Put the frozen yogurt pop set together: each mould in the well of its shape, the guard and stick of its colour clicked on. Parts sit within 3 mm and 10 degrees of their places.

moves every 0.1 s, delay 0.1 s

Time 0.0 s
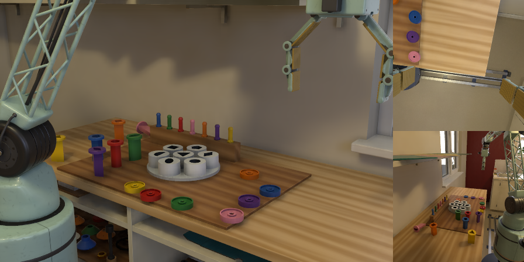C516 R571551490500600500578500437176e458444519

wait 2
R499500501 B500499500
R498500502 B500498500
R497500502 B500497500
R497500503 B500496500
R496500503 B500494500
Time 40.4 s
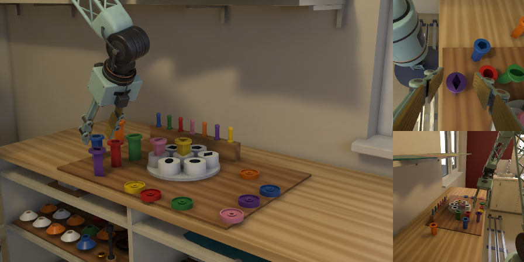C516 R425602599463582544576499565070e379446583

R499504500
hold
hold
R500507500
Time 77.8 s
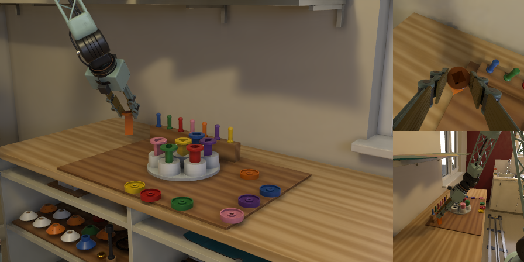C516 R440601675524576560592502461049e359436613

R532489461498519499500
R533490461499520499500
R533489461498520499500
R533489461498520499500
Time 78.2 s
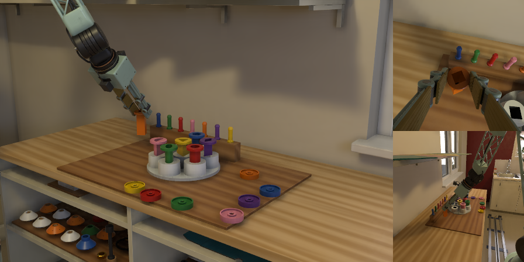C516 R453597659539576552579502438049e354434609

R533490461498520499500
R533491461499520499500
R533492461499519499500
R533494462498518499500
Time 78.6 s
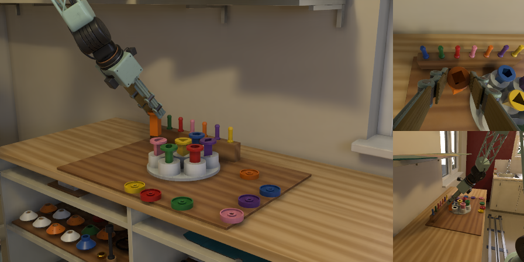C516 R467593643550576540560502420049e353434606

R532497464498516499500
R526503471499511499500
R519508479499506499500
R510512489
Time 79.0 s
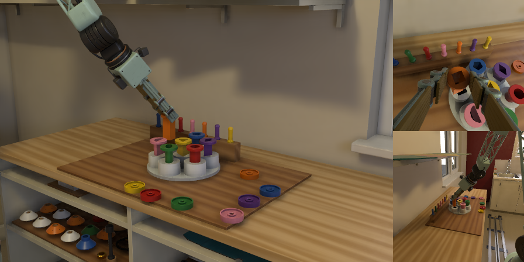C516 R477594631556577532548502412049e358436604

R503511496
R501508499499501499500
hold
hold
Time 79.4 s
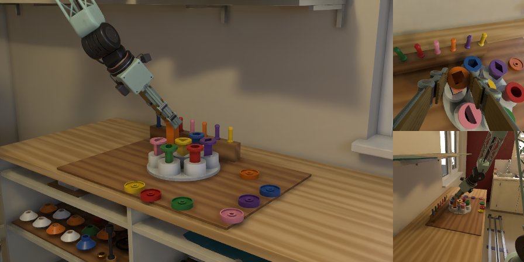C516 R478598630557576530547500412049e362437604

hold
R500501502
R500503502
R500506502
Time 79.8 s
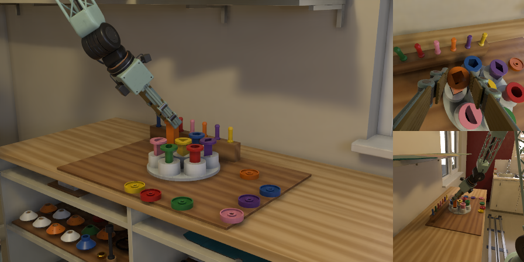C516 R478598630557577530547500412049e362437605

R500508500
R500510500500501500500
R500513500
R500517500
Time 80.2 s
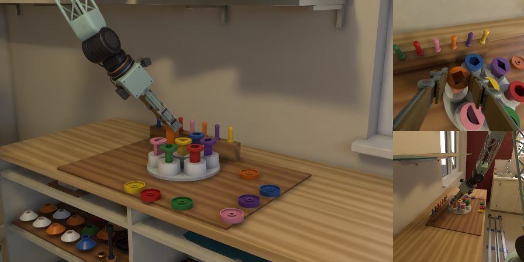C516 R478602631557577530546500411049e366438605

R500519500
R500517500
R500513500
R500507500
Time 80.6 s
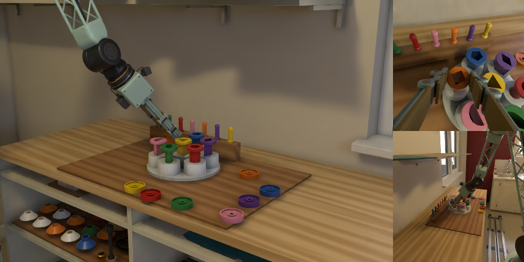C516 R479609630557577530546500411049e372441605

hold
hold
R500501500500500500513
hold
hold
